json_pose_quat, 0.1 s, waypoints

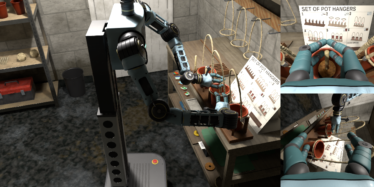R 475 -178 1012, -3 92 -38, 18 38 91, 100, tips 19 -58 131, 19 58 131, -19 58 131, -19 -58 131. L 562 135 941, 95 16 -26, 17 -99 -1, 0, tips 18 5 130, 19 -8 131, -19 -13 131, -19 12 131. Base. Camera 190 -1320 1931, -7 81 -59, 100 4 -7
{"right": {"position": [0.475, -0.178, 1.012], "rotation": [0.061, -0.066, -0.829, -0.552], "gripper": 0.100, "thumb": [0.019, -0.058, 0.131], "index": [0.019, 0.058, 0.131], "middle": [-0.019, 0.058, 0.131], "ring": [-0.019, -0.058, 0.131]}, "left": {"position": [0.562, 0.135, 0.941], "rotation": [0.054, -0.790, -0.065, -0.608], "gripper": 0.000, "thumb": [0.018, 0.005, 0.130], "index": [0.019, -0.008, 0.131], "middle": [-0.019, -0.013, 0.131], "ring": [-0.019, 0.012, 0.131]}, "base": [0.000, 0.000, 0.000]}

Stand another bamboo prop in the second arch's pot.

{"right": {"rotation": [0.061, -0.066, -0.828, -0.553]}, "left": {"position": [0.562, 0.134, 0.932], "rotation": [0.057, -0.790, -0.072, -0.606], "thumb": [0.018, 0.003, 0.130], "index": [0.019, -0.004, 0.129], "middle": [-0.019, -0.007, 0.129], "ring": [-0.019, 0.006, 0.129]}}
